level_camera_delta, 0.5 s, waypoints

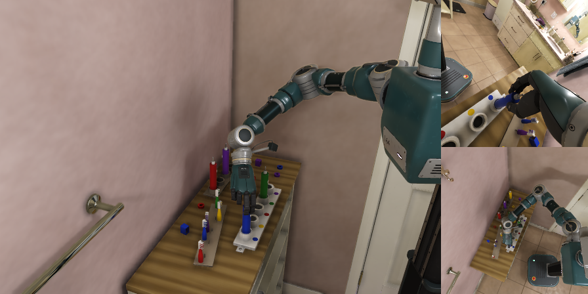R 91 713 957, 0 100 -3, 6 -3 -100, 19, tips 15 29 124, 25 61 126, 6 64 125, -10 43 56, -22 42 51. Base. Camera 1703, 0 46 89, 100 -1 0

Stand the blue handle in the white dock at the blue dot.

R500480500500500500509t500494500i500506500m500506500r500499500l500500500 B500500500
